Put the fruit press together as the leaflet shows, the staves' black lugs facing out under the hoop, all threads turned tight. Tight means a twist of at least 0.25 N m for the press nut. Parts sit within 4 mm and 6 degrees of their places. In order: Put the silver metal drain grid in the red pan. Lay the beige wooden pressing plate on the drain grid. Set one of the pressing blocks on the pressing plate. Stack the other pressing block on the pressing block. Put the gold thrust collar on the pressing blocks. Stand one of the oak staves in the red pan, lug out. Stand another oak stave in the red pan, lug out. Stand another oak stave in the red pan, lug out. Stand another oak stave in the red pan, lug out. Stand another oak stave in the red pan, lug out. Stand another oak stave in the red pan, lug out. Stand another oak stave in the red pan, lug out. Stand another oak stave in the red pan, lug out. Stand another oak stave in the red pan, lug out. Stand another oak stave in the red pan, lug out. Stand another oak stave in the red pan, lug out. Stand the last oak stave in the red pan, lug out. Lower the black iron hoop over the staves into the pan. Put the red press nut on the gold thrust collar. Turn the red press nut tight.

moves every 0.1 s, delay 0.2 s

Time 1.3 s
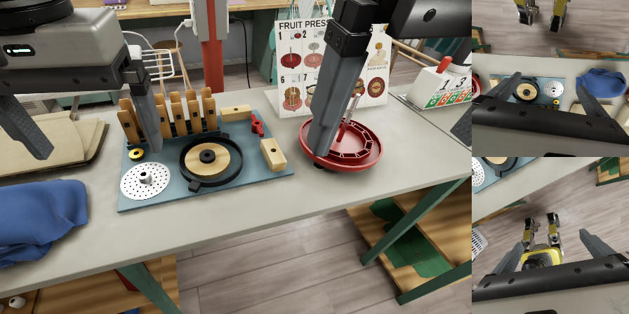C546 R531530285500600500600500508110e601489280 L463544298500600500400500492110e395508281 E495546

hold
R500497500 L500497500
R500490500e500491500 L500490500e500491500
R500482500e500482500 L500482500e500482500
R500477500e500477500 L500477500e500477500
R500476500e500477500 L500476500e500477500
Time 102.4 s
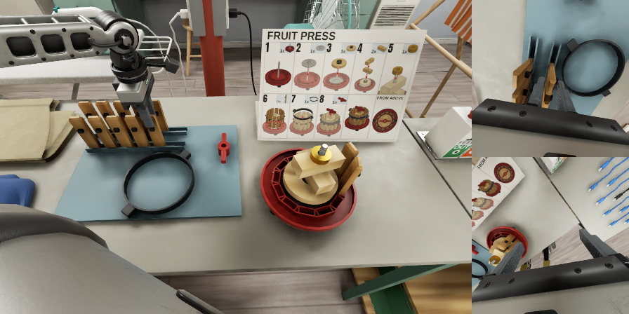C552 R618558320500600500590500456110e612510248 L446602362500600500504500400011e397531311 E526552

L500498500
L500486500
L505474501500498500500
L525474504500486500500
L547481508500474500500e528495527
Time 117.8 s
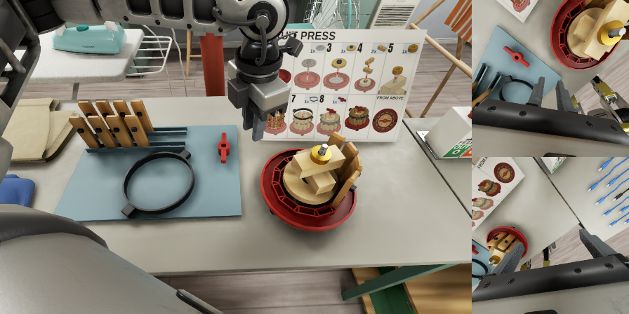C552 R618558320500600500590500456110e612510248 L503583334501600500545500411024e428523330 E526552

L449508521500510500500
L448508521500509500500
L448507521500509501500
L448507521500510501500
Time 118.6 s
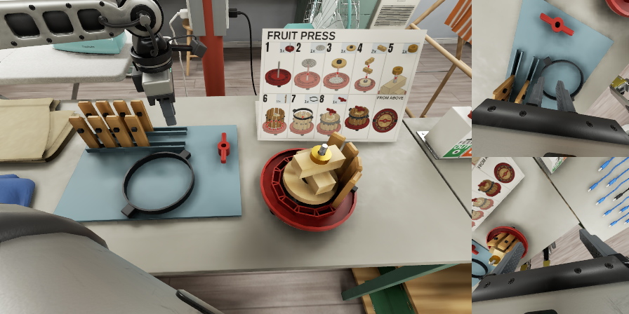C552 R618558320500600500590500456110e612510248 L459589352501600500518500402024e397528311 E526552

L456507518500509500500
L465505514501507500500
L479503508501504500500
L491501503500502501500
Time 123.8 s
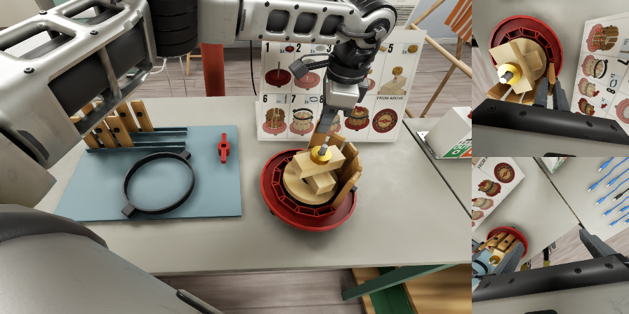C552 R618558320500600500590500456110e613510248 L549590343500600500524500597011e478527329 E526552

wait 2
L499502501
L498504501
L498506500
L499506500
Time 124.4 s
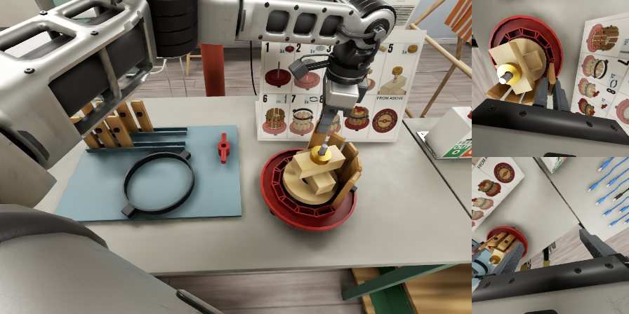C552 R618558320500600500590500456110e613510248 L548591344500600500524500597011e478527329 E526552

L500506500
L501506500
L500506500
L500506500
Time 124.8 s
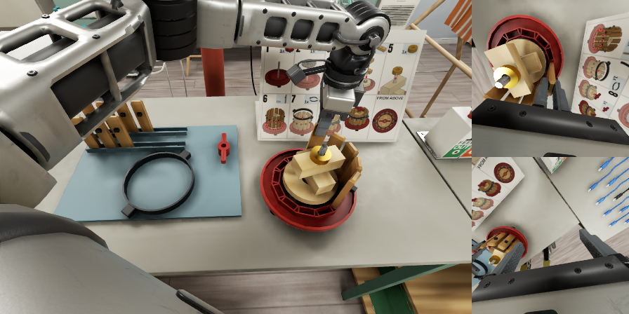C552 R618558320500600500590500456110e613510248 L548594344500600500524500597011e478528329 E526552

L500506500
L500506500
L500504500
hold
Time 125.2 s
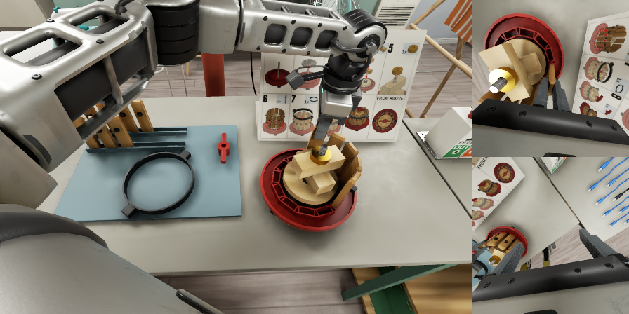C552 R618558320500600500590500456110e613510248 L548596344500600500524500597011e478530329 E526552

hold
L500501500500500500510
L500501500500500500506
hold
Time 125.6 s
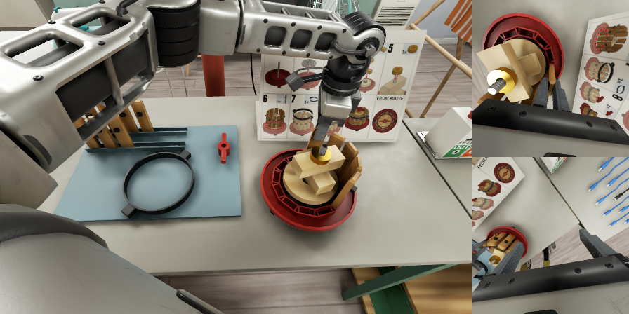C552 R618558320500600500590500456110e613510248 L548597344500600500524500597021e478530329 E526552

hold
L500496500
L499485500
L494475502500504500500
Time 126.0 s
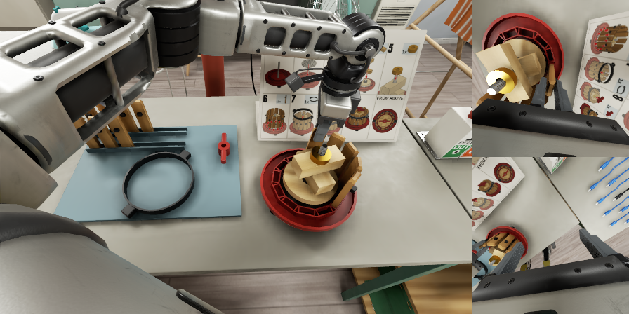C552 R618558320500600500590500456110e613510248 L548596343500600500524500597017e478530329 E526552

L479476506500516500500
L463484510500526500500
L455494513500532500500
L454500513500534500507
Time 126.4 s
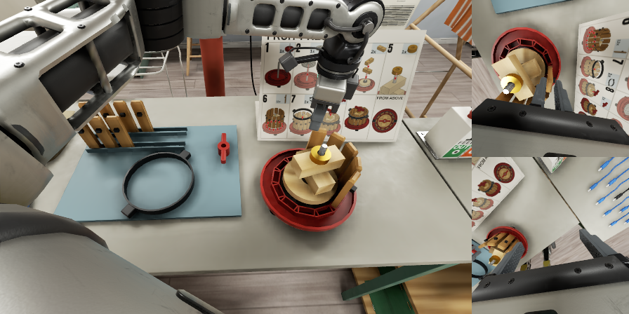C552 R618558320500600500590500456110e612510248 L540587346500600500544500590017e469525332 E526552

L454502513500534501500e458498504
L453503513500534501500e457497501
L453503513500534500500
L452503513500534500500
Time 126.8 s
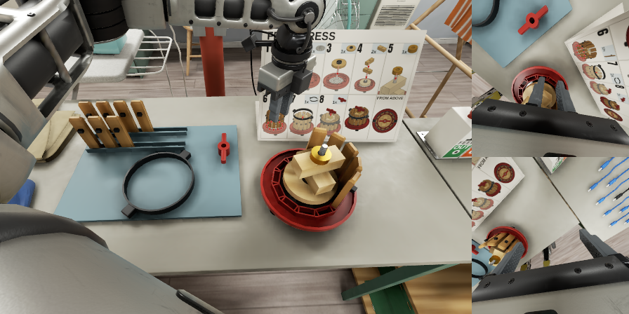C552 R618558320500600500590500456110e612510248 L520588352500600500582499558024e450524334 E526552

L453503513500534501500
L453503513500534501500
L453503514500534501500
L453503514500534500500
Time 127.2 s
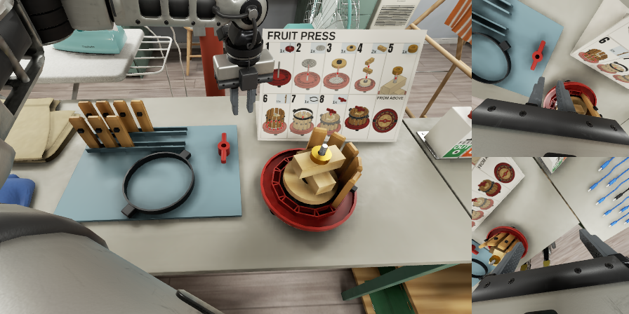C552 R618558320500600500590500456110e612510248 L499589357500600500599500511024e432525332 E526552

L454503513500535500500
L454503513500535501500
L453503513500534501500
L453503514500534500500
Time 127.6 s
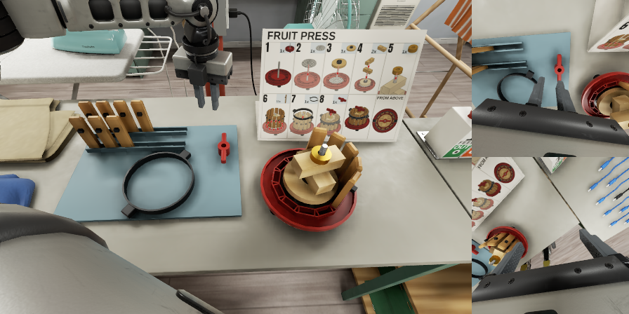C552 R619558320500600500590500456110e613510248 L479590363500600500592500461024e418526326 E526552

L453502514500535500500
L453503513500535501500e480498485
L453503513500534501500
L454502513500534500500
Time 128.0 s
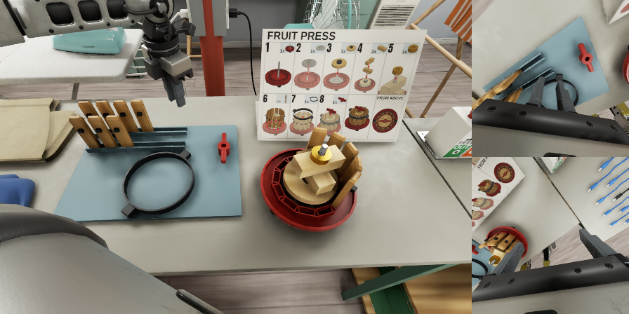C552 R619558320500600500590500456110e613510248 L459591369500600500562500422024e407527320 E526552

L455503513500534500500
L459503512500531500500
L468502509500524500500
L478501506500516500500
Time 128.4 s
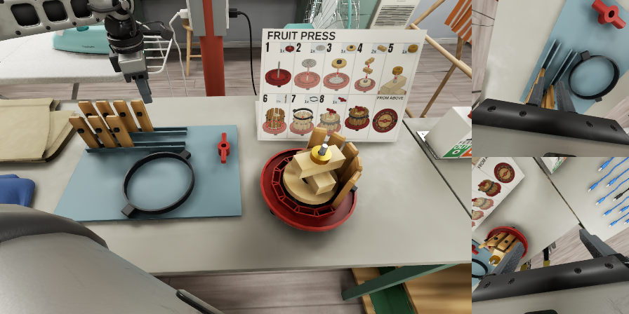C552 R619558320500600500590500456110e613510248 L440592375500600500519500402024e401528315 E526552

L489500503500509501500
hold
hold
hold
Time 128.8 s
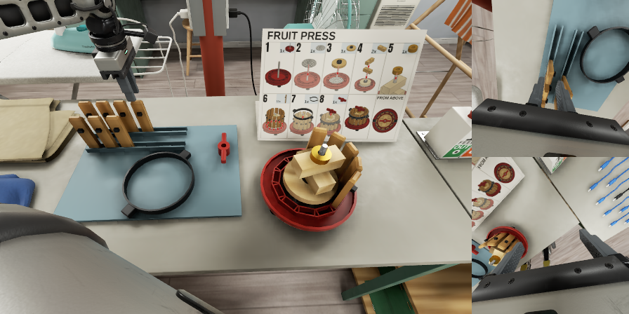C552 R619558320500600500590500456110e613510248 L434593376500600500503500400024e400528314 E526552

hold
L500509501
L500518502500499499500
L500522501
L500520500
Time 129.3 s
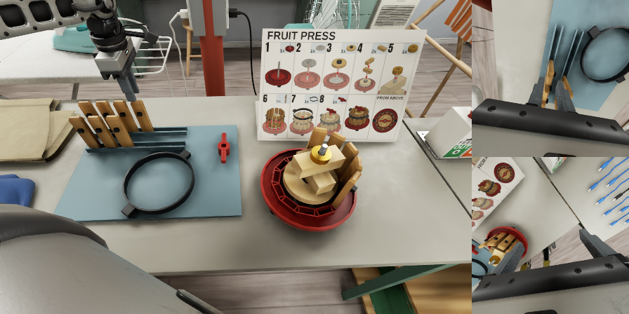C552 R618558320500600500590500456110e612510248 L434595377500600500503500400024e400529314 E526552

L500513500
L500506500500500500476
L500502501
L500501500
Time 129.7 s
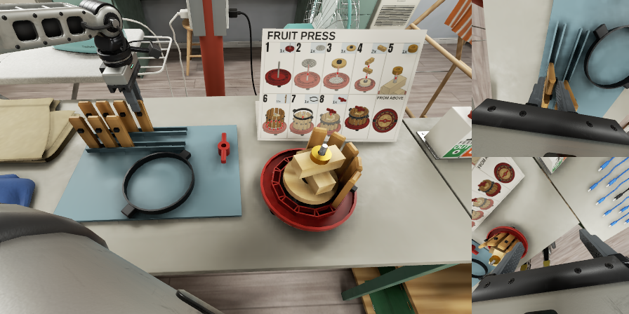C552 R618558320500600500590500456110e613510248 L434602377500600500504500400021e401530315 E526552

hold
L500499500
L500487500
L504474498
L520470488500499500500
